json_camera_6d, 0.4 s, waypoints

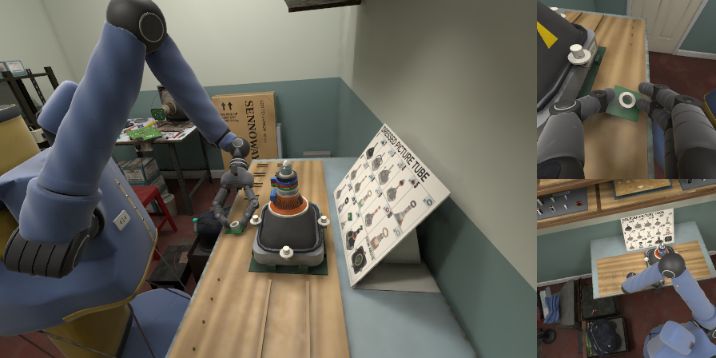R -106 128 789, -1 91 -43, -100 3 9, 36, tips 0 -30 177, 15 29 178, -15 29 178. Base. Camera 522, -8 -88 -48
{"arm": {"position": [-0.106, 0.128, 0.789], "rotation": [-0.097, -0.424, -0.900, -0.995, 0.033, 0.092], "gripper": 0.036, "thumb": [0.000, -0.030, 0.177], "index": [0.015, 0.029, 0.178], "middle": [-0.015, 0.029, 0.178]}, "base": [0.000, 0.000, 0.000]}

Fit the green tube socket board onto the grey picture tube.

{"arm": {"position": [-0.106, 0.128, 0.789], "rotation": [-0.099, -0.425, -0.900, -0.995, 0.035, 0.092], "gripper": 0.034, "thumb": [0.000, -0.027, 0.177], "index": [0.015, 0.027, 0.178], "middle": [-0.015, 0.026, 0.178]}, "base": [0.000, 0.000, 0.001]}
